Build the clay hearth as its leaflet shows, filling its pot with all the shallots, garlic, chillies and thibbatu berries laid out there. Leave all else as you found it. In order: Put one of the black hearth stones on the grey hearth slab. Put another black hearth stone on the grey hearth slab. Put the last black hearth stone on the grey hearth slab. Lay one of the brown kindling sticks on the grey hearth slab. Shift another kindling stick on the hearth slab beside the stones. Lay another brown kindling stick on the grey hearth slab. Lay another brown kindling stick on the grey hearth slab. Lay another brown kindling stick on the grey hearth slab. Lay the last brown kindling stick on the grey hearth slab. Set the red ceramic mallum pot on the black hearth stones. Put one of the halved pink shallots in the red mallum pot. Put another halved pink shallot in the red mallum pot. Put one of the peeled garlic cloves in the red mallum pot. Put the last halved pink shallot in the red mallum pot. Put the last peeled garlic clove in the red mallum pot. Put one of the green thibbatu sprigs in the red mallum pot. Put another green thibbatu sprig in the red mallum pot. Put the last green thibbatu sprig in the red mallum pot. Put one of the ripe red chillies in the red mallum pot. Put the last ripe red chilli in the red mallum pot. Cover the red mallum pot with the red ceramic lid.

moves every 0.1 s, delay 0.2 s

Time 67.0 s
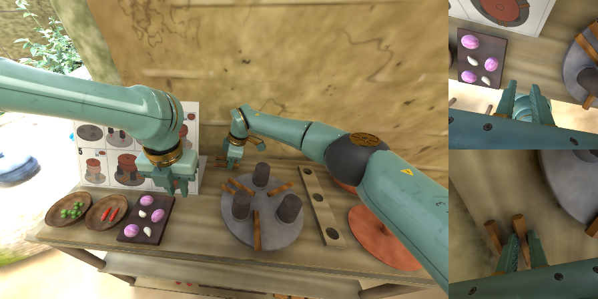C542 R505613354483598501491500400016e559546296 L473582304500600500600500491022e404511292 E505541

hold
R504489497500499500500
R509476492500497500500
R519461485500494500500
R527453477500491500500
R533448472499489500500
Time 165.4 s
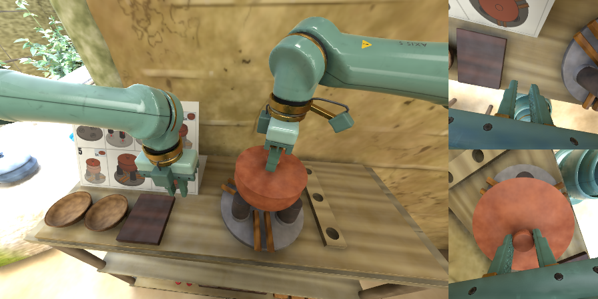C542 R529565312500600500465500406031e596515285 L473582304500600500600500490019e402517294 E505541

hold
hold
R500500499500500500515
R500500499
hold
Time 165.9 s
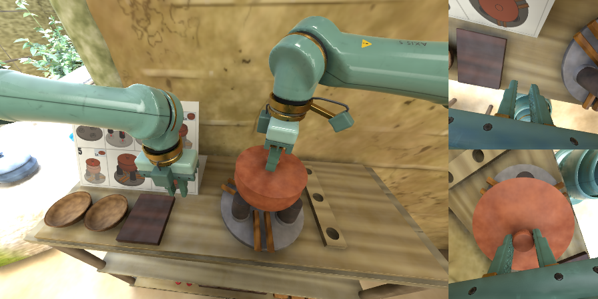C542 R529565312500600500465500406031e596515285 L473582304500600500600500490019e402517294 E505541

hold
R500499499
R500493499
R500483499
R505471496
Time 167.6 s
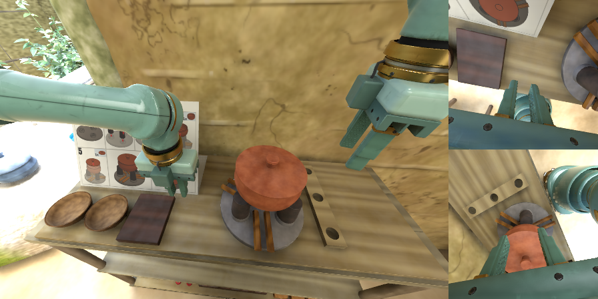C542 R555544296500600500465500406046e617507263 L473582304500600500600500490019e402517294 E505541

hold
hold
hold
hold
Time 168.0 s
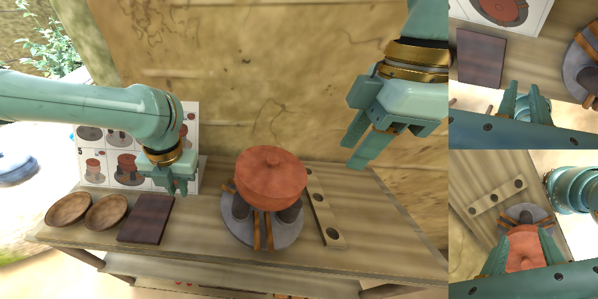C542 R555544297500600500465500406046e617506263 L473582304500600500600500490019e402517294 E505541

hold
hold
hold
hold
hold
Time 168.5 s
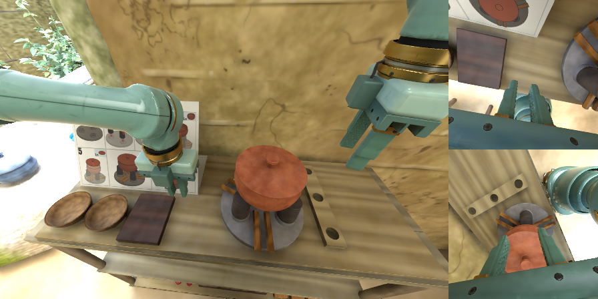C542 R555544297500600500465500406046e617506263 L473582304500600500600500490019e402517294 E505541

done
